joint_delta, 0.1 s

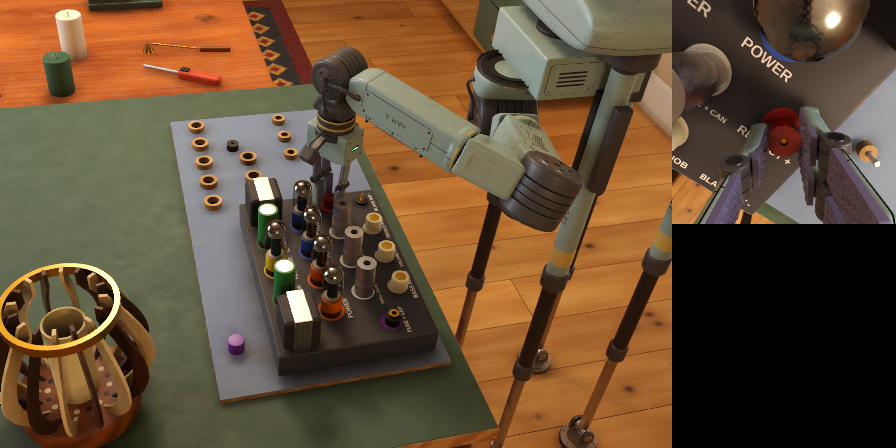R joints -78 103 69 126 66 98 -91, 571 73 84, 0 0 -100, 63 -78 0, 22. Torso joints 550. Base. Camera 882 1125 952, -22 -73 -65, -97 24 6

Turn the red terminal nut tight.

R505489495499505512782489 T501 B500500500
